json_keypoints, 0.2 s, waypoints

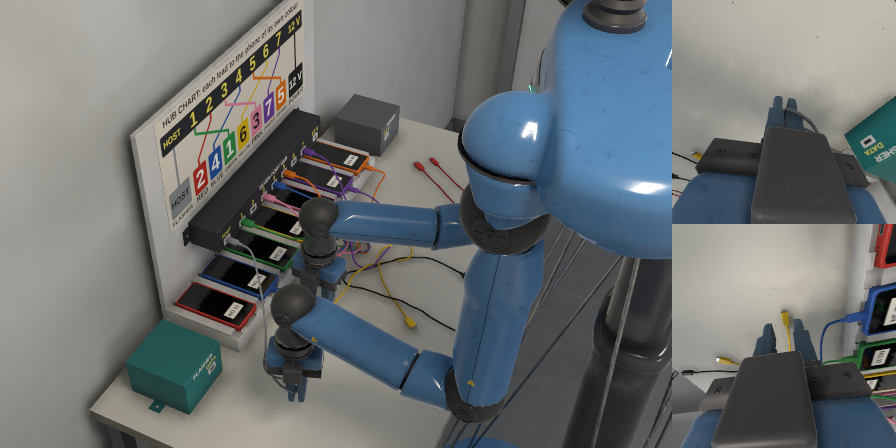R 455 -1 850, 0 0 -100, 100 -5 0, 28. L 393 209 844, 0 0 -100, 94 35 0, 7. Base. Camera -89 1055 2106, 33 -68 -66, -90 -44 1
{"right": {"points": [454.7, -1.5, 969.7, 431.3, 0.1, 849.6, 478.8, -2.5, 849.7]}, "left": {"points": [393.7, 209.4, 964.1, 405.6, 214.1, 844.0, 380.6, 204.9, 844.1]}, "base": [0.0, 0.0, 0.000]}

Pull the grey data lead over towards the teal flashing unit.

{"right": {"points": [454.9, -1.5, 969.5, 431.5, 0.1, 849.5, 479.0, -2.5, 849.6]}, "left": {"points": [401.4, 215.7, 948.0, 413.5, 220.5, 827.9, 388.9, 211.4, 828.0]}}
